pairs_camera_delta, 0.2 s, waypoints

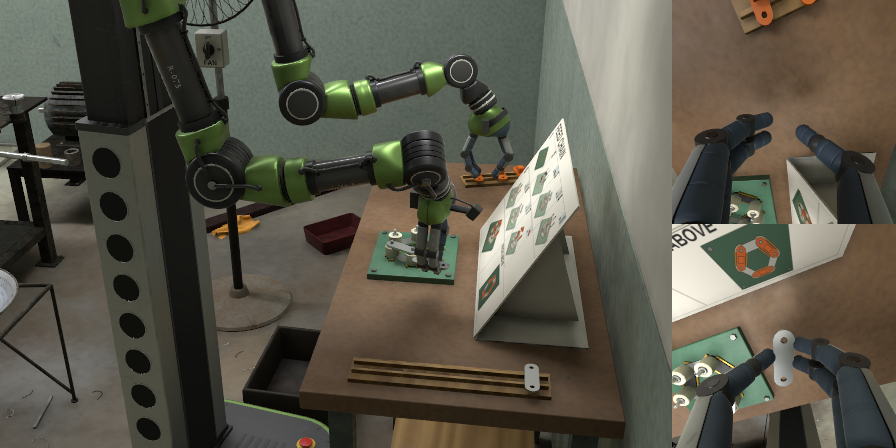R 179 67 1511, 3 90 43, -41 41 -82, 18, tips 0 -18 145, 12 18 146, -12 16 147. L 337 -120 1867, 2 90 44, 94 14 -32, 25, tips 0 22 145, 12 -20 146, -12 -21 147. Base. Camera 820, -3 -90 -44

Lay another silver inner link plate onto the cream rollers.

R: position x=-12 y=-30 z=+59 rotation rx=+0.1 ry=-14.2 rz=-6.8 grip=-14 thumb thumb_x=+0 thumb_y=+7 thumb_z=-2 index index_x=+0 index_y=-5 index_z=-1 middle middle_x=+0 middle_y=-7 middle_z=-2 | L: grip=-1 thumb thumb_x=+0 thumb_y=+0 thumb_z=+0 index index_x=+0 index_y=+0 index_z=+0 middle middle_x=+0 middle_y=+0 middle_z=+0
